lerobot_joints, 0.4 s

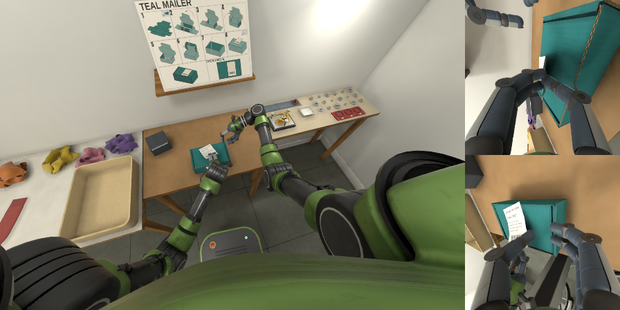R joints 3 29 67 71 -100 93, 627 -79 134, -4 50 -87, 8 -86 -50, 23, tips 0 -20 145, 12 19 146, -12 19 147. L joints -38 -2 107 -17 -86 41, 543 12 120, 91 7 -42, -42 -4 -91, 0, tips 0 7 145, 12 -3 144, -12 -4 145. Torso joints 661. Base. Camera 101 -14 851, 51 -10 -86, -19 -98 0
{"right_j1.pos": 3.1, "right_j2.pos": 29.1, "right_j3.pos": 67.1, "right_j4.pos": 70.6, "right_j5.pos": -99.7, "right_j6.pos": 92.6, "right_grip.pos": 18, "right_thumb_x.pos": 0.0, "right_thumb_y.pos": -20.2, "right_thumb_z.pos": 145.4, "right_index_x.pos": 11.5, "right_index_y.pos": 19.4, "right_index_z.pos": 146.4, "right_middle_x.pos": -11.5, "right_middle_y.pos": 19.5, "right_middle_z.pos": 146.8, "left_j1.pos": -37.7, "left_j2.pos": -2.3, "left_j3.pos": 107.2, "left_j4.pos": -16.7, "left_j5.pos": -85.7, "left_j6.pos": 40.9, "left_grip.pos": 0, "left_thumb_x.pos": 0.0, "left_thumb_y.pos": 7.0, "left_thumb_z.pos": 144.6, "left_index_x.pos": 11.5, "left_index_y.pos": -3.2, "left_index_z.pos": 144.1, "left_middle_x.pos": -11.5, "left_middle_y.pos": -4.1, "left_middle_z.pos": 145.2, "t1.pos": 660.8, "forward.pos": 0.0, "left.pos": 0.0, "turn_left.pos": 0.0}

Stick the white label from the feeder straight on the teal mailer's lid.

{"right_j1.pos": 3.1, "right_j2.pos": 29.1, "right_j3.pos": 67.2, "right_j4.pos": 70.6, "right_j5.pos": -99.7, "right_j6.pos": 92.6, "right_grip.pos": 18, "right_thumb_x.pos": 0.0, "right_thumb_y.pos": -19.7, "right_thumb_z.pos": 145.5, "right_index_x.pos": 11.5, "right_index_y.pos": 19.1, "right_index_z.pos": 146.3, "right_middle_x.pos": -11.5, "right_middle_y.pos": 19.1, "right_middle_z.pos": 146.1, "left_j1.pos": -35.9, "left_j2.pos": -4.4, "left_j3.pos": 110.0, "left_j4.pos": -14.0, "left_j5.pos": -84.5, "left_j6.pos": 33.4, "left_grip.pos": 0, "left_thumb_x.pos": 0.0, "left_thumb_y.pos": 2.0, "left_thumb_z.pos": 142.6, "left_index_x.pos": 11.5, "left_index_y.pos": -1.2, "left_index_z.pos": 143.1, "left_middle_x.pos": -11.5, "left_middle_y.pos": 0.9, "left_middle_z.pos": 143.1, "t1.pos": 660.8, "forward.pos": -0.2, "left.pos": -0.1, "turn_left.pos": 0.0}
